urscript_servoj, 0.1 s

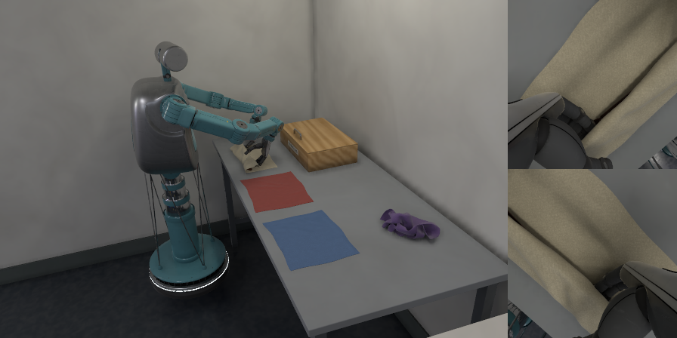R joints 68 8 -71 49 80 -108 40, 408 -89 49, -94 -2 -33, 33 0 -94, 52, tips 15 13 124, 21 81 126, 4 81 125. L joints 67 18 -72 58 82 -106 40, 408 141 45, -94 -2 -35, -35 0 94, 27, tips 15 -26 125, 21 -68 126, 4 -68 125. Torso joints 311. Base. Camera -16 -2028 963, 20 87 -44, 96 -26 -8
servoj([1.1782, 0.1339, -1.2415, 0.8595, 1.3878, -1.8824, 0.6976]) # right
rq_move(116) # right
set_thumb([0.015, 0.013, 0.124]) # right
set_index([0.021, 0.081, 0.126]) # right
set_middle([0.004, 0.081, 0.125]) # right
servoj([1.1641, 0.3094, -1.2623, 1.0079, 1.4347, -1.8518, 0.6990]) # left
rq_move(182) # left
set_thumb([0.015, -0.026, 0.125]) # left
set_index([0.021, -0.068, 0.126]) # left
set_middle([0.004, -0.068, 0.125]) # left
set_torso([0.311])
set_base([0.000, 0.000, 0.0000])

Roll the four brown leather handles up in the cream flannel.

servoj([1.1778, 0.1042, -1.2480, 0.7741, 1.3869, -1.8763, 0.6423]) # right
rq_move(82) # right
set_middle([0.003, 0.107, 0.122]) # right
servoj([1.1680, 0.3014, -1.2634, 0.9903, 1.4340, -1.8528, 0.6901]) # left
rq_move(181) # left
set_thumb([0.016, -0.026, 0.125]) # left
set_index([0.021, -0.068, 0.125]) # left
set_torso([0.310])
set_base([0.000, 0.000, 0.0003])
